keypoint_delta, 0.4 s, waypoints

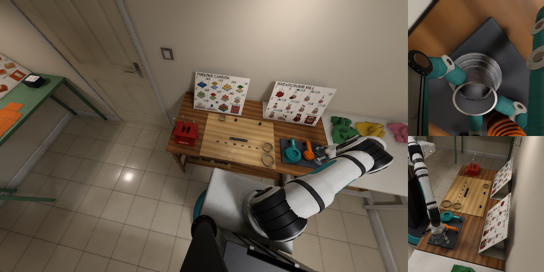R 824 914 310, 0 100 0, -96 0 29, 43, tips 0 -32 135, 100 -32 140, 17 23 133, -17 22 133, -97 -32 141. Base. Camera 964, 0 88 47, 100 0 0

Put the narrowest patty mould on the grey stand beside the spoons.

R500507500485501505514501496t500505498i503499497m496496498r503496497l499500500 B500500500
